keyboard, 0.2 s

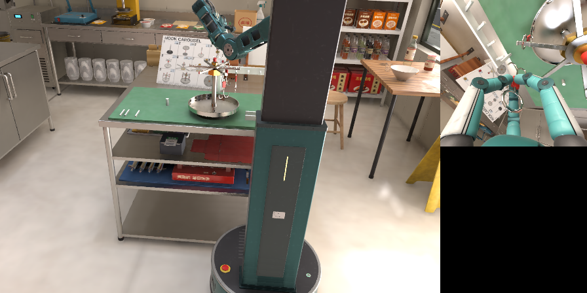R 8 430 1798, 10 92 38, -87 26 -41, 4, tips 0 -10 150, 9 5 150, -9 5 150. Base. Camera 1558, 2 49 87, 100 -4 0

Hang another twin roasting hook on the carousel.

> a49 r10 s23 k1 q8 j2 x4
